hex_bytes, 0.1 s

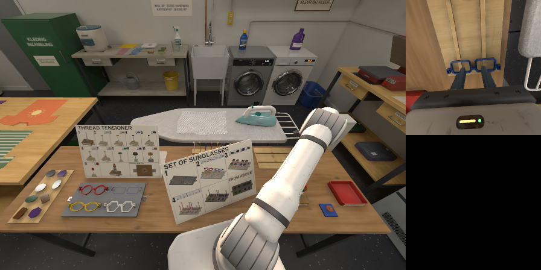R 584 727 601, -1 100 0, 0 0 100, 36. Base. Head -14 44. Camera 1636, 0 70 72, 100 0 0

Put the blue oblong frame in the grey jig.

800800800800800800AC9800800800800800
